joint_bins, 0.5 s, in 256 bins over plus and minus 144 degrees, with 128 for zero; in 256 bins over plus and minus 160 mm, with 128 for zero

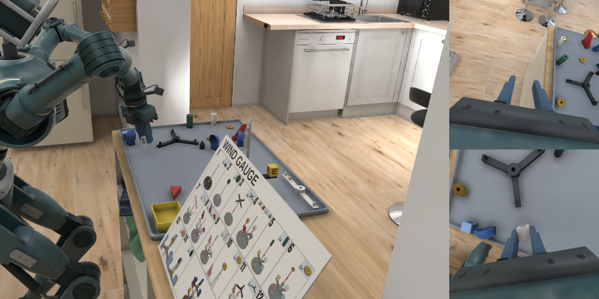R joints 134 31 -127 124 -75 51 47, 393 -88 893, 22 15 -96, 56 -83 0, 23. L joints 137 69 -122 138 -110 70 72, 433 250 967, 68 0 -74, 0 -100 0, 36. Torso joints 268. Base. Camera 195 -1390 1450, 31 86 -41, 95 -32 4

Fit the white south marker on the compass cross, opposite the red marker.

125 146 130 123 126 140 116 0 128 128 128 128 128 128 128 83 128 128 128 128
